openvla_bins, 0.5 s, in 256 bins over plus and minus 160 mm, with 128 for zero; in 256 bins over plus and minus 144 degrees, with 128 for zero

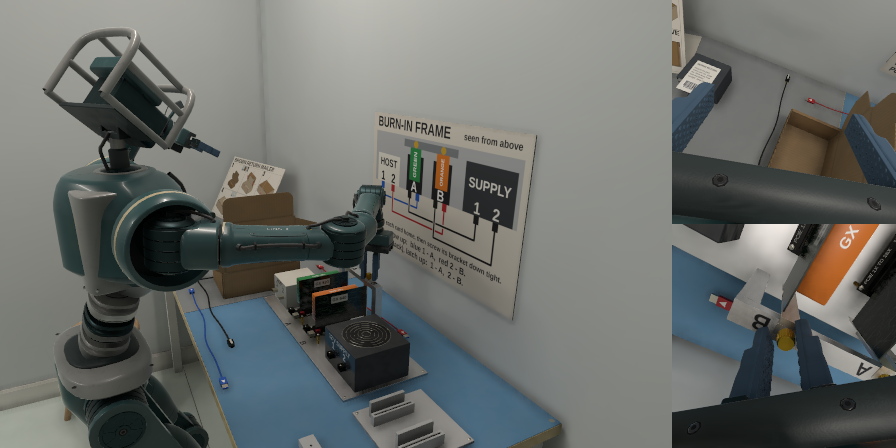R 87 132 1244, 0 95 30, -92 -12 37, 20. L -400 -229 1478, 68 33 66, 61 24 -75, 110. Base. Camera 669, 0 -95 -31

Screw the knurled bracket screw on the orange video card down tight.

128 128 128 128 128 128 0 128 128 128 128 128 128 255 128 128 128
